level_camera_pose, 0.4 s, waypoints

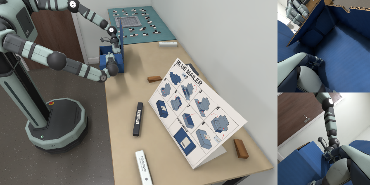R -191 647 918, -12 78 62, -14 -63 76, 67, tips 13 0 104, 18 79 107, 4 79 105, -10 81 103. L -162 718 1064, 2 100 -1, -36 2 93, 81, tips 12 7 104, 17 -87 105, 3 -87 105, -11 -87 102. Base. Camera 1511, 1 71 70, 100 -1 0
R452662479488578562486437576067t500500500i500500500m500500500r500500500 L460679516502600499464502593081t500500500i500500500m500500500r500500500 B500500500

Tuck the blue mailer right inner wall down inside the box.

R453663481488578562485437576051t500509501i500503500m500496501r500497500 L459683516500600501463500593066t499497500m499504502
